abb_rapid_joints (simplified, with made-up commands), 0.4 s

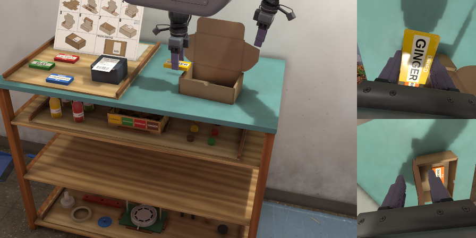R joints 72 30 -89 84 -74 -9 49, 504 -128 225, -1 14 -99, -100 -5 0, 44. L joints 59 35 -95 96 -68 -27 61, 389 164 115, 0 -1 -100, 100 8 0, 54. Torso joints 715. Base. Camera -1023 -435 860, 77 32 -55, 40 -92 2
T_ROB_R: MoveAbsJ [72.0,29.7,-89.3,84.0,-73.9,-9.3,49.1], v10, fine, tool0;
T_ROB_R: g_MoveTo 44.3;
T_ROB_L: MoveAbsJ [58.7,35.1,-95.2,95.7,-67.8,-27.2,60.6], v10, fine, tool0;
T_ROB_L: g_MoveTo 54.0;
Set_torso [714.7];
Set_base [0.0,0.0,0.0];

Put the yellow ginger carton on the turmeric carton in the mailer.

T_ROB_L: MoveAbsJ [59.9,17.2,-94.8,83.1,-72.1,-26.6,66.3], v300, fine, tool0;
T_ROB_L: g_MoveTo 51.1;
Set_base [0.1,0.0,0.0];
